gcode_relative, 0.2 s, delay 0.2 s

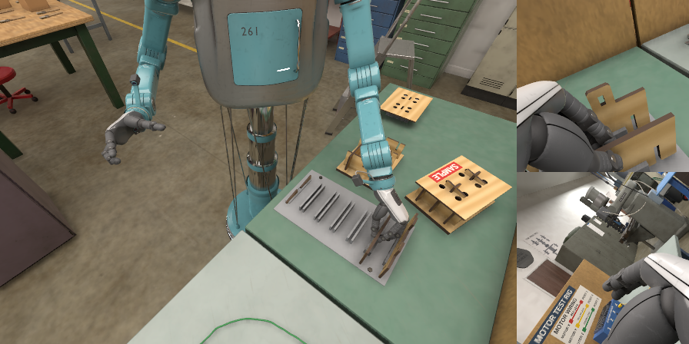R 382 -329 1227, 76 63 16, 65 -76 -4, 96, tips 15 -12 123, 21 106 124, 4 106 125. L 551 241 947, 26 -30 -92, -76 -65 0, 1, tips 15 -39 125, 21 -55 126, 4 -56 125. Base. Camera 837 -117 1587, -66 8 -74, 14 99 -2

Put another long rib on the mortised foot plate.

T2 G91 G1 X0.8 Y0.0 Z48.3 A0.0 B0.0 C0.0 S0.0
